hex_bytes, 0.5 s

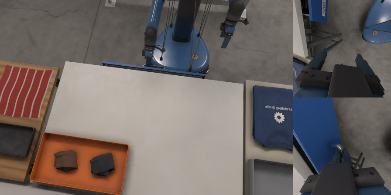R -7 1299 654, -8 82 -57, 11 58 81, 12. L 454 1143 745, -4 95 -30, 14 31 94, 94. Base. Camera 2039, -1 95 32, 100 1 0

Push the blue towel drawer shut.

80169290F9077FE806FF0800800800800800800000800800800
